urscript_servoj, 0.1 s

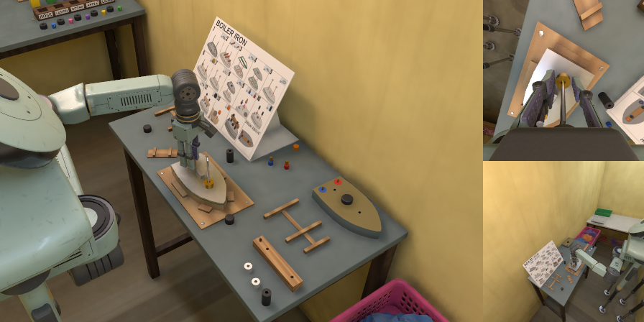R joints -91 109 82 109 70 91 42, 604 253 65, 0 1 -100, 88 47 0, 31. Torso joints 604. Base. Camera 122 -726 1023, 41 62 -67, 83 -55 0
servoj([-1.5933, 1.9061, 1.4379, 1.9075, 1.2190, 1.5825, 0.7407])
rq_move(190)
set_torso([0.604])
set_base([0.000, 0.000, 0.0000])

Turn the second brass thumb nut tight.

servoj([-1.5929, 1.9059, 1.4386, 1.9070, 1.2190, 1.5828, 0.7395])
rq_move(207)
set_base([0.000, 0.000, -0.0002])
